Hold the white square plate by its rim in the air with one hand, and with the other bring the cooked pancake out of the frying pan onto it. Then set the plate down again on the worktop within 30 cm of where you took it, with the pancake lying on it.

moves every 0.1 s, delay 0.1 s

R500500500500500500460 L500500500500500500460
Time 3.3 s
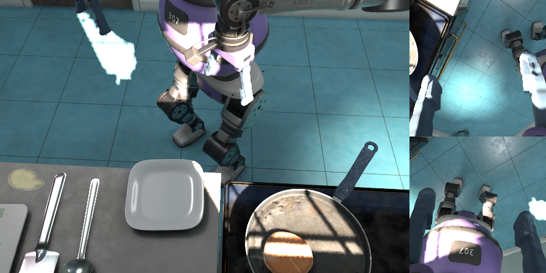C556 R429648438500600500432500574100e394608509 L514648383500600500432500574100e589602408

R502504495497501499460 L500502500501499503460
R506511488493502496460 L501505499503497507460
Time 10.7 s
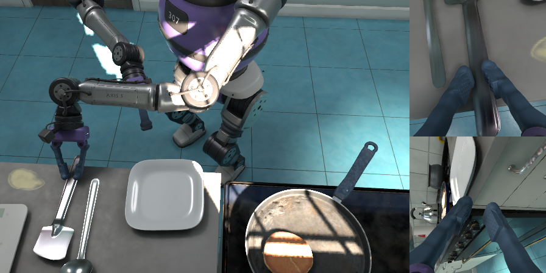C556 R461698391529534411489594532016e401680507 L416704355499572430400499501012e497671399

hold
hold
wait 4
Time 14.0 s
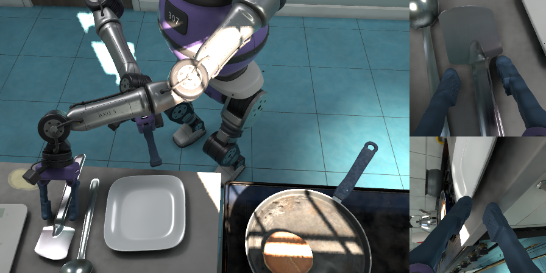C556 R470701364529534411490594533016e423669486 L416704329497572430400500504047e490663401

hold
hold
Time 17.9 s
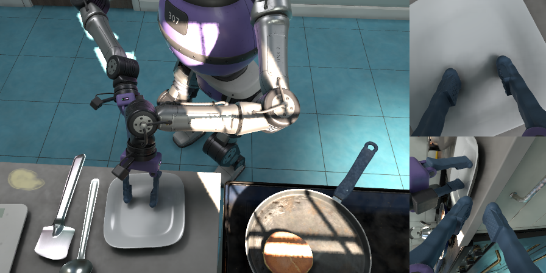C556 R454698376520535408493594534016e408676498 L462703341492586450401500516047e543672386

L492503517
L493503514
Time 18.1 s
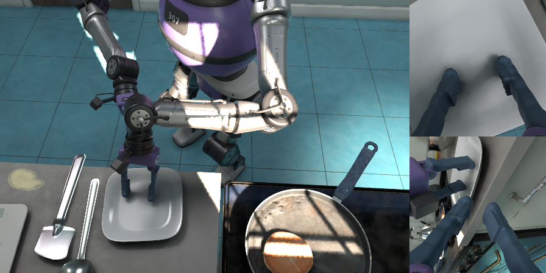C556 R454698376520535408493594534016e408676498 L460703345492586450401500516047e541673386

L496503509
L499503504501501500500
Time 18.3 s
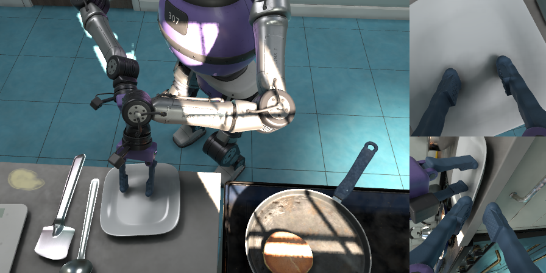C556 R454698376520535408493594534016e408676498 L459703347492586449401500516047e541673386

hold
hold
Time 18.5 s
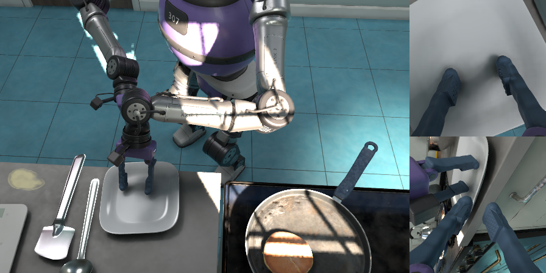C556 R454698376520535408493594534016e408676498 L459703348491586450401500516047e541673386

L500490501
L499476501
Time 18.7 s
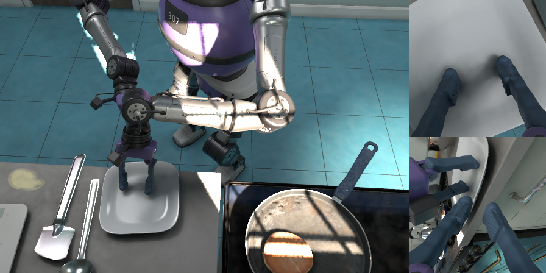C556 R454698376520535408493594534016e408676498 L459703348492586450401500517047e541673386

L495464499e490483494
L489462497499499500500e483483495
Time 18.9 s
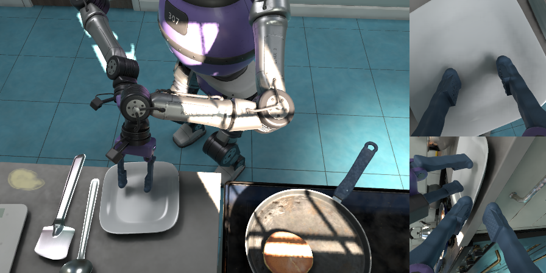C556 R454698376520535408493594534016e408676498 L458696348491586450401500517047e539669385

L476471492496498500500e470488499
L462482488494497501500e459491503
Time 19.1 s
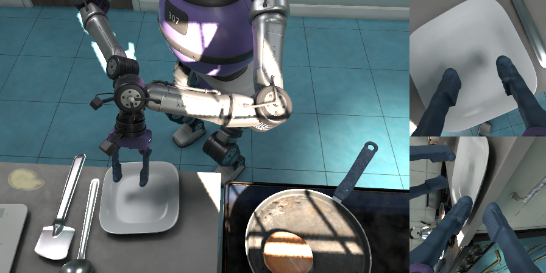C556 R454698376520535408493594534016e408676498 L456690347492586449401500516047e536668384

L453491485492496501500e453492507
L450497484491496501500e449492511
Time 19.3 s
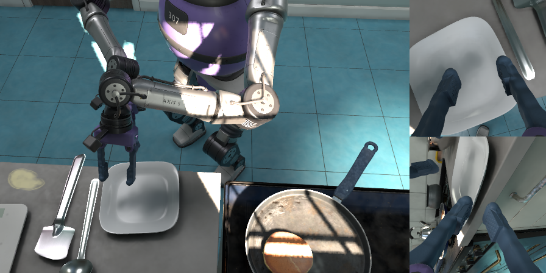C556 R454698376520535408493594534016e408676498 L445685344493583445401500513047e522665386

L450498485491496501500e450489514
R500500498 L451500485491496501500e451486518
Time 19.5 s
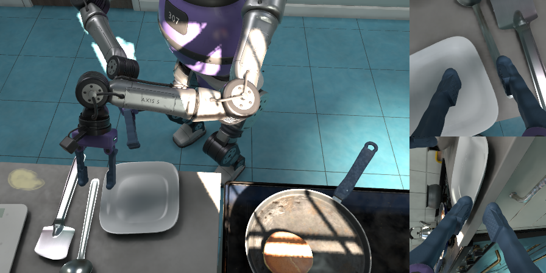C556 R454699376520535408493594534016e408676498 L437685341494580441401501510047e516664387

R502503490 L455507483492497502500
R505505482 L462516483493498502500
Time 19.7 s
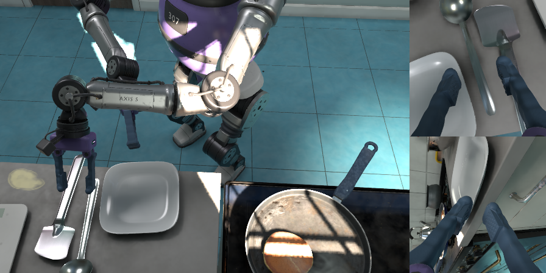C556 R454699375520535408493594534016e409675497 L424685336497576435400501506047e499659393

R506506478 L478526484
R505504480 L491532487498499501500
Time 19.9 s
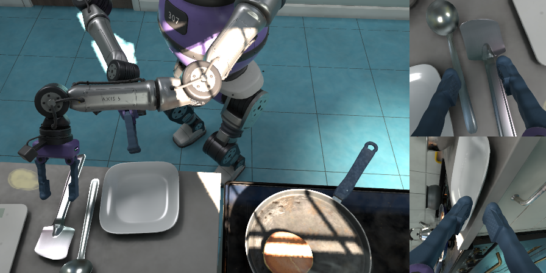C556 R456700371520535408493594534016e414674493 L416689332497573432400501505047e492658398

R504503484 L498531490
R502502487 L499525495
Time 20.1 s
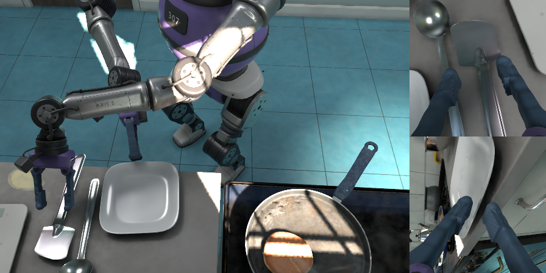C556 R457701366520535408493594534016e417672490 L415697330498572431400500504047e490660400

R501501489 L500520498
R502501490 L500517499
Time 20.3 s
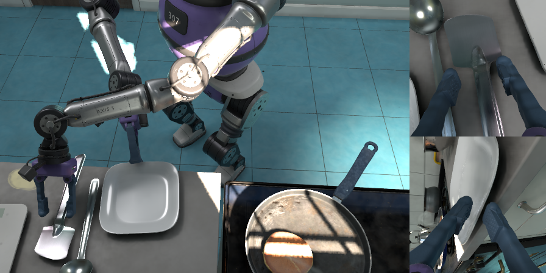C556 R457701364520535408493594534016e420670488 L415701329498572431400500504047e490662401

R502500494 L500510499
L500503500
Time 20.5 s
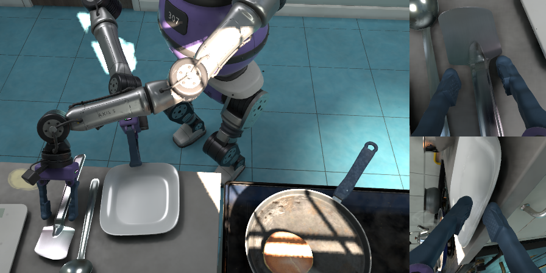C556 R458702362520535408493594534016e422669487 L415704329497572431400500504047e489662401

hold
hold
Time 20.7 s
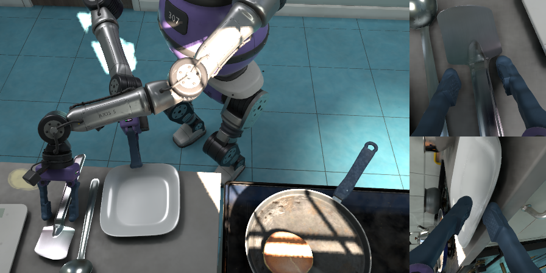C556 R458701362520535408493594534016e422669487 L415704329497572430400500504047e489662401

R499500499500501500484 L500503500500500500490
L500503500500500500490
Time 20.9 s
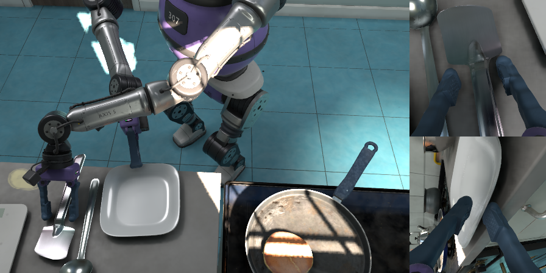C556 R458701361519535408493594534016e422670487 L415704329497572430400500504047e489662401

R500500500500500500500 L500503500500500500490
L500503499500500500462
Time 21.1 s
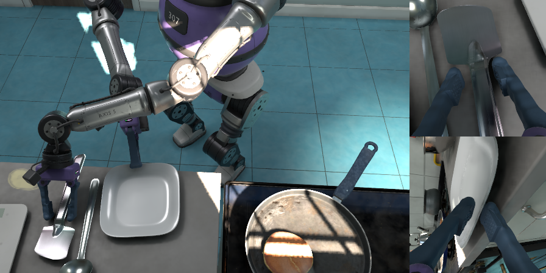C556 R458701361519535408493594534003e422670487 L415704329497572430400500504038e489663401

hold
L501502499
